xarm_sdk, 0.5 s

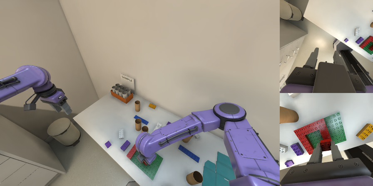R 286 -36 86, 0 0 -100, -75 -66 0, 30. L 458 387 307, 0 0 -100, -27 -96 0, 51. Base. Camera 133 -2 719, 74 -2 -68, -3 -100 0
right.set_servo_cartesian([285.5, -35.8, 86.3, 180.0, -0.3, -48.6])
right.set_gripper_position(275)
left.set_servo_cartesian([458.4, 386.7, 307.1, 179.9, 0.2, -15.9])
left.set_gripper_position(465)
base.move(0.0, 0.0, 0.0)

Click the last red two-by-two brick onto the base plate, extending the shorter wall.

right.set_servo_cartesian([255.8, -19.3, 58.7, 180.1, -0.1, -37.9])
right.set_gripper_position(185)
left.set_servo_cartesian([458.3, 386.6, 306.3, 179.9, 0.2, -15.9])
